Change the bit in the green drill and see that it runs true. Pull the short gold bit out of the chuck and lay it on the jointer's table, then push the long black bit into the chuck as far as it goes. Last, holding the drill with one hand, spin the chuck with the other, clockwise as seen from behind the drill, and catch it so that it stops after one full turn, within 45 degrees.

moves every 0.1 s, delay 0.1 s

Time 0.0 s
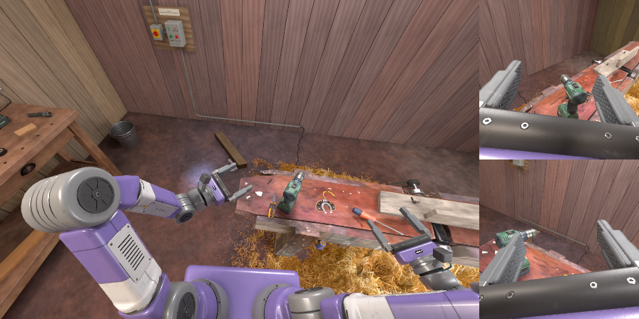C551 R620645312477507597589462524094e598576250 L506642346582507557556514418094e436571287

hold
R500502500 L500502500
R500508500e500508500 L500508500e500508500
R500516500e499516500 L500516500e500516499
R500522500e500522500 L500522500e500522500
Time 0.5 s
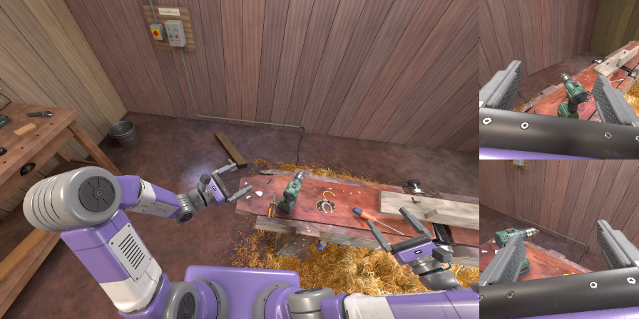C551 R620646312477507597589462524094e598576250 L506643346582507557555514418094e436572287

R500526500e503524501 L500526500e500524505
R500526500e503524501 L500526500e500524505
R500522500e500522500 L500522500e500522501
R500520500e500521499 L500520500e500521499
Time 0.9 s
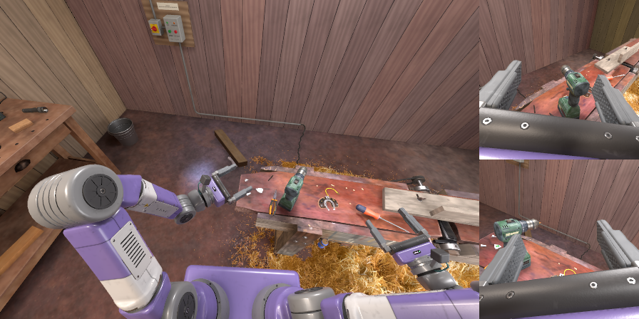C551 R620647312477507597589462524094e599577250 L506644346582507557555514418094e436572288

R500521500e500521500 L500521499e500521500
R500521500e500521500 L500521500e500521500
R500520500e499520500 L500520501e500520499
R500519500e499520500 L500519500e500520499
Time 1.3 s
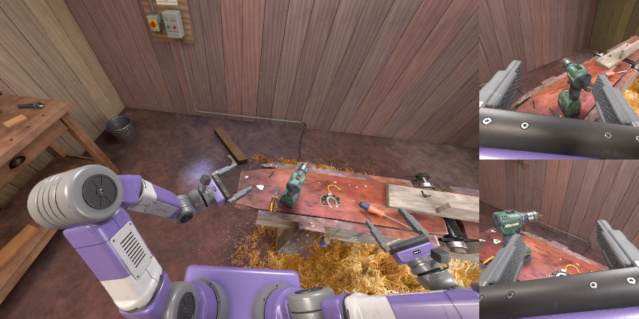C551 R620647312477507597589462524094e599577250 L506644346582507557555514418094e436572288

R500516500e497518499 L500516499e500518495
R500510500e495512499 L500510500e500512493
hold
hold
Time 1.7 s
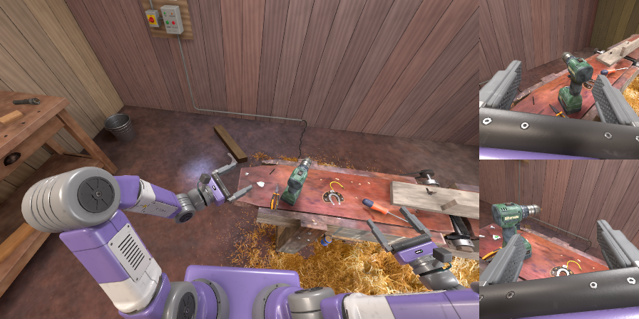C551 R620645312477507597589462524094e598575250 L506642346582507557555514418094e436571286

R500500500
hold
hold
R499501501 L502499505498500500500
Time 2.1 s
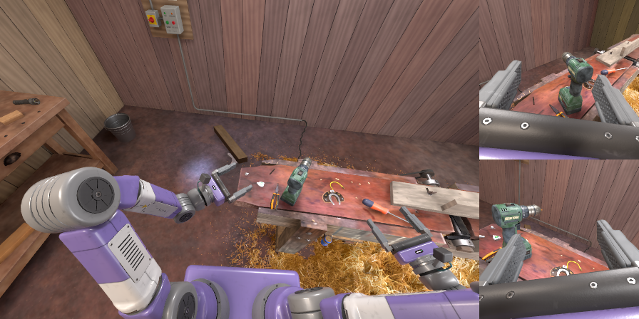C551 R620645312477507597589462524094e598575250 L506642346582507557555514418094e436571287

R498501503499500501500 L505498512495499501500
R496502505498500502500 L509496522490498502500
R495502506497500502500 L513494530486497503500
R494503509496499503500 L517494533484495504500
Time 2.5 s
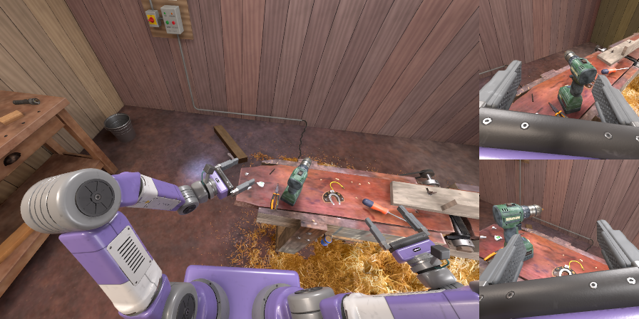C551 R618646314477509597590464525094e597575250 L510641355581516557557504418094e438570285

R492504512496499504500 L521496533483495506500
R489505515495500505500 L525498530483495507500
R487505516493500506500 L527500526484494508500
R487505516493499506500 L530504520484494509500
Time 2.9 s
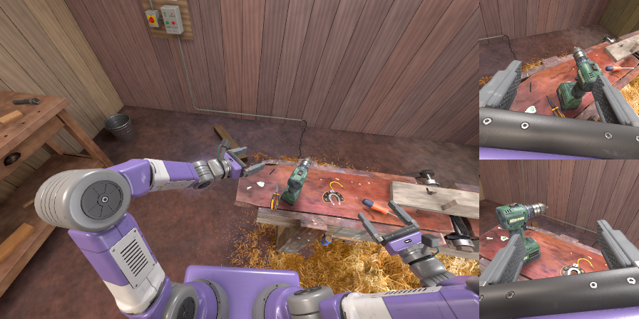C551 R614648320475515596592473528094e595573251 L520640368574538556564490424094e444569287

R487505516493499506500 L532507514485494510500
R487505516493499506500 L532509509487494511500
R488505515494500505500 L531510506489495511500
R488504514494500505500 L531511502489495511500
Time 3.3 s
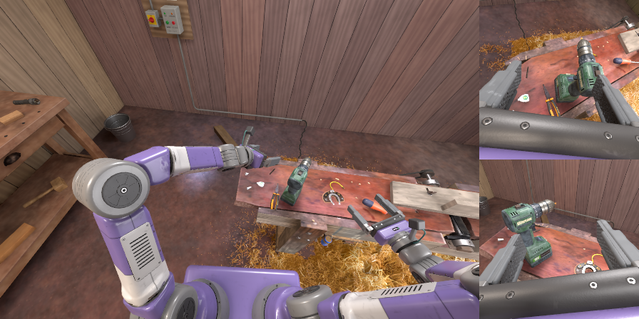C551 R608650326472522594594484531094e592572253 L534643372562559552571485432094e447575298

R486504515494499505500 L537515496488495513500e527518528
R487504514494499505500 L543518489489495515500e543515522
R490504512495500505500 L544521485491495516500e552514517
R491503510496500504500 L542521482492495516500
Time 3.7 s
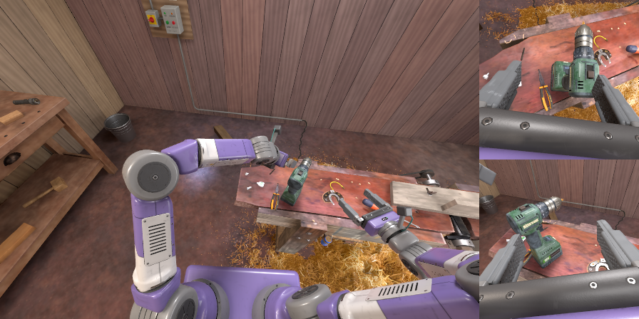C551 R603652332470528591594494533094e591571254 L551650369544578545579490439094e463582308

R492502507496500503500 L538519481493496515500
R495502505497499502500 L530516484495497511500
R497501504499499502500 L519511490497498507500
R498501502499500501500 L509506495498499504500
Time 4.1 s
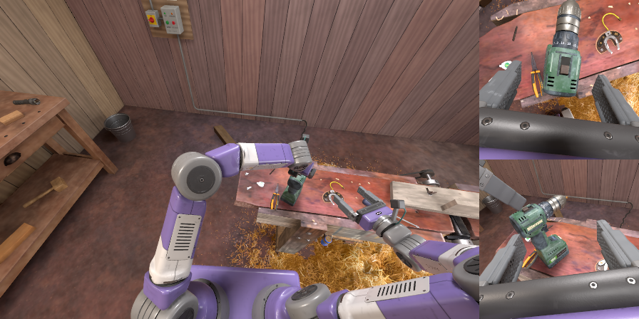C551 R600653335468530590594499534094e591571255 L564657363528588539583499444094e481588310

R498500501 L504502498
hold
hold
hold
L501504503
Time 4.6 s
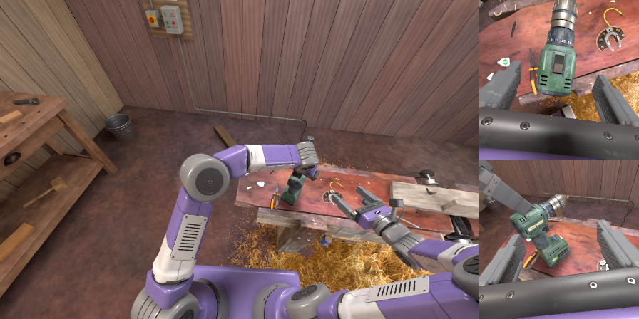C551 R600653335468531590594499534094e591571255 L566658362526588539583500444094e483589310

L502509505
L505517508500499500500
L507524511
L508526512500499500500
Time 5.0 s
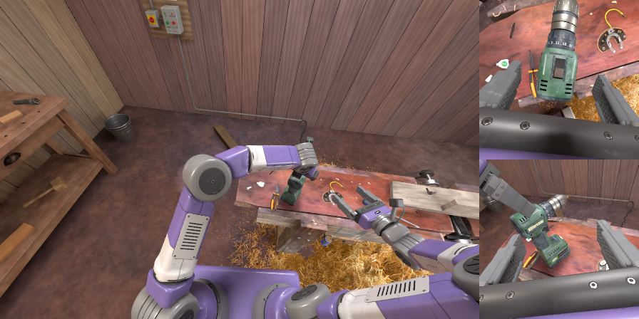C551 R600653335468531590594499534094e591571255 L567663365526588539583500444094e486593313

L508526512
L508525511
L507523511
L505518509
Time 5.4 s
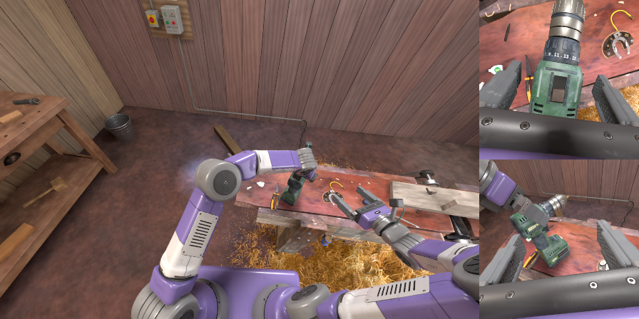C551 R600653335468531590594499534094e591571255 L570674370526588539583500445094e491602316

L503512506
hold
L500501500
L500500500500500500460
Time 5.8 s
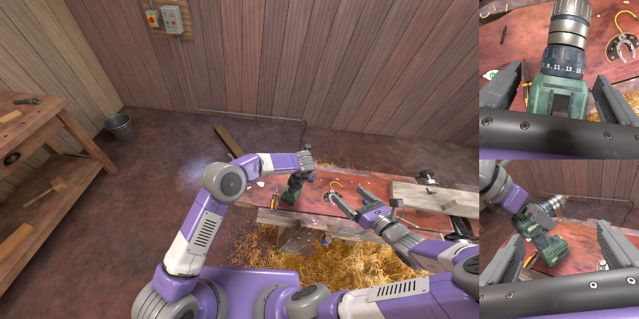C551 R600653335468531590594499534094e591571255 L572678372526588539583500445094e493604317

L500500500500500500460
L500500500500500500460
hold
L500500500500500500460
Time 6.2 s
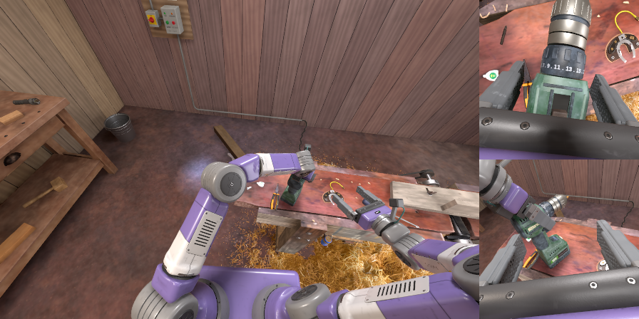C551 R600653335468531590594499534094e591571255 L572678372526588539583500445072e493604317

L500500500500500500460
L500500500500500500490
R500500500 L500500500500500500490
L500500500500500500490
L500496500
L500492500
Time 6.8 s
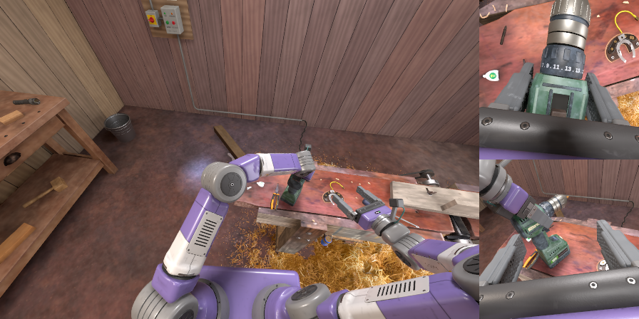C551 R600653335468531590594499534094e591571255 L572678372526588539583500445065e493604316

L500483500
L500475500
L501473500
L501474498
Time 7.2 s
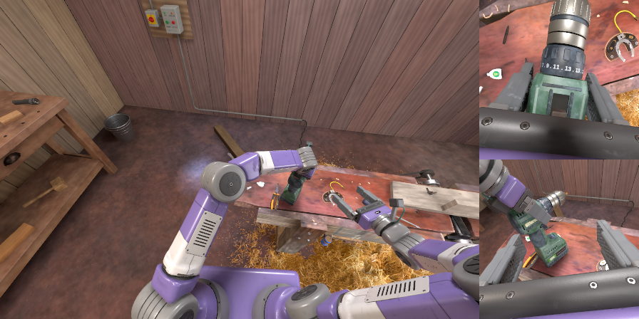C551 R600653335468531590594499534094e590571254 L571673372525589538583500445065e492602315

L500482498
hold
hold
L499494500
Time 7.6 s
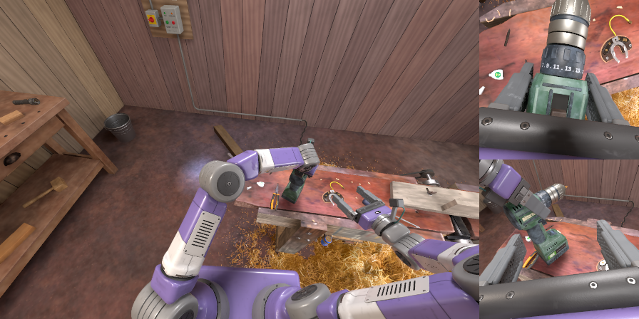C551 R600653335468531590594499534094e590571254 L572670371526589539583500445065e492601315

R499500499500500500460 L498493499
R495500502499500502460 L494493497
R489501506497501504460 L487492496
R480502512494502506500 L474490494501501500500
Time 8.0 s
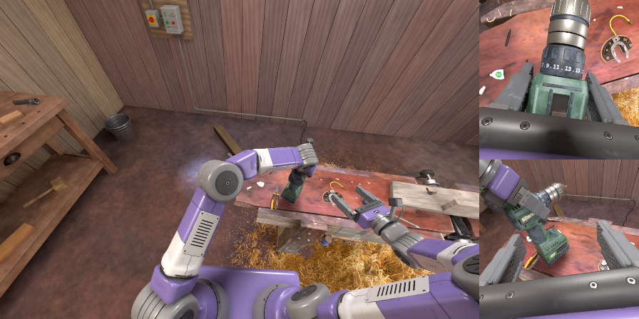C551 R598653336468532589594503533089e590571255 L569670371526588539583500445065e489599315

R472503517491502509460 L463489491501502500500
R466504520488502512472 L455488489500503500500
R464505522487503513500 L452488489500503500500
R463505522487504513500 L451489489501503500500
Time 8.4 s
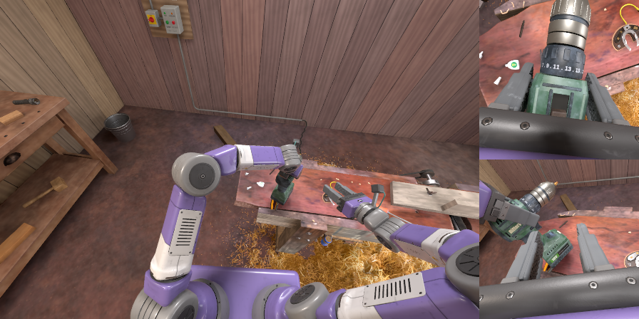C551 R585655345465540584593523528046e588569257 L552667367528588538581499441065e472590313

R463504521487503513500 L450490488
R463504520488503513500 L449491487500502501500
R463504521488504513500 L450492488500503501500
R464503520487504513500 L450494489501503500500
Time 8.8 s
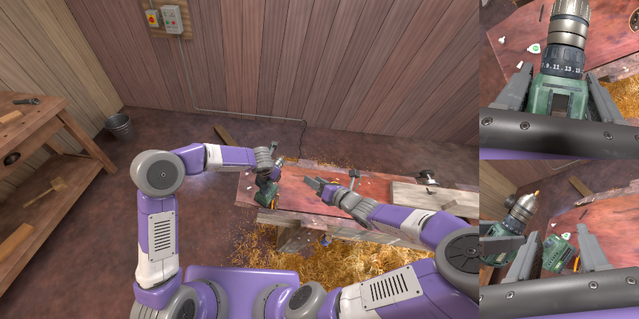C551 R569657354460549578588545516046e587570262 L531666362529589536579500438065e455582307

R464502520487504513500 L450494489501503500500
R464503519488504514500 L450494488501503500500
R464503518488504514500 L452495488500503500500
R465502518488504513500 L455495490501502500500
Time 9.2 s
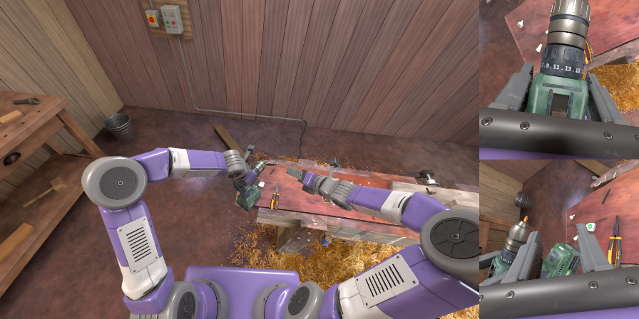C551 R553659363454554570577564501046e588573270 L509666357531588535576500435065e439577297

R465501518488504513500e503511521 L460495491501502500500
R465502517488505513500e503512522 L472494493501502500500
R466502516487505513500 L483495495
R465501516487505514500 L494495498
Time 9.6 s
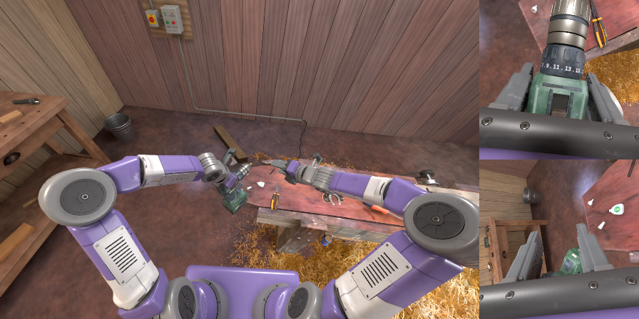C551 R538659371448558563563576483046e588577280 L496666354531589534574500433065e432575290

R466501516488505513500
R468501514489505512500
R472500512490504511500
R479500508492503509500
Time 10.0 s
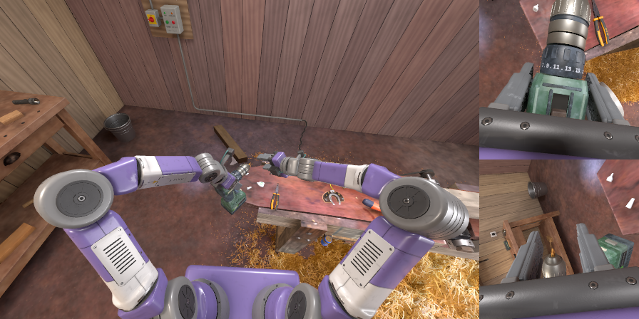C551 R524660377441558557547581466046e583580290 L496666354531588535574500433065e432575289

R487500504495502505500
R495499502498501502500
R499499500
L499495499
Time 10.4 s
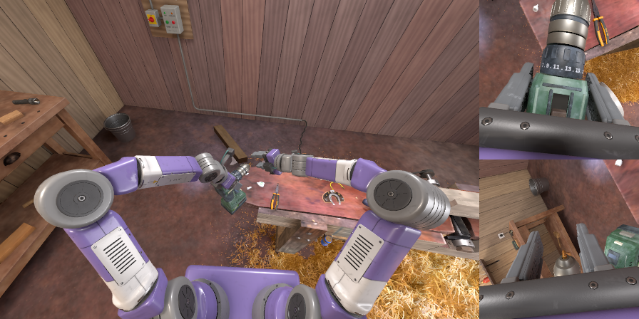C551 R520660379440558555543582462046e581581292 L496666354531588535574500433065e432575289

hold
hold
hold
L500494498
R501499498
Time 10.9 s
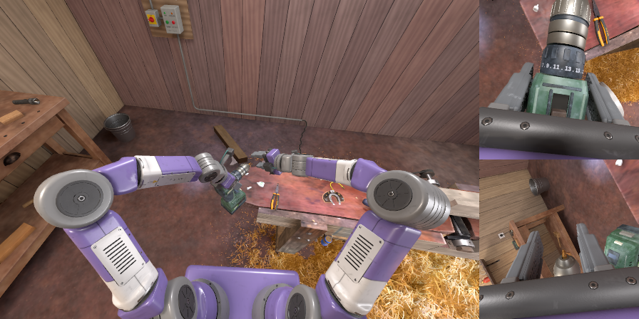C551 R520660379440558555543582462046e581581292 L496666354531588535574500433065e432575289

hold
R500499499
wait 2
R495501497500500501467
R489503494
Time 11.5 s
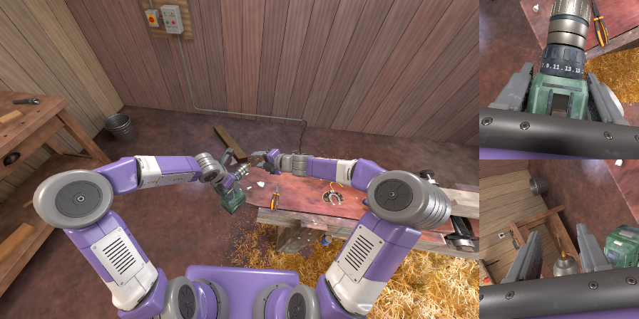C551 R520660378439557555543582462046e581581292 L496666354531588535574500433065e432575289

R487504493
R487503493
R489502493
R492501493
